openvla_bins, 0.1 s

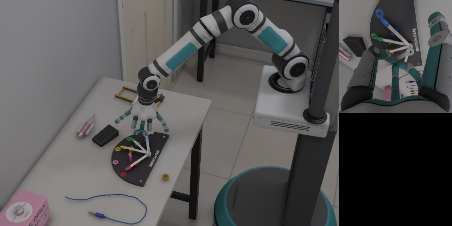R -111 72 2047, -14 78 60, -8 60 -80, 8, tips 0 -12 134, 97 -32 140, 7 10 133, -8 10 132, -101 -33 139. Base. Camera 2300, 0 -76 -65

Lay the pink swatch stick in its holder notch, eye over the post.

126 142 125 132 120 110 0 128 128 128 128 128 128 128 128 128 128 128 128 128 128 128 128 128 128
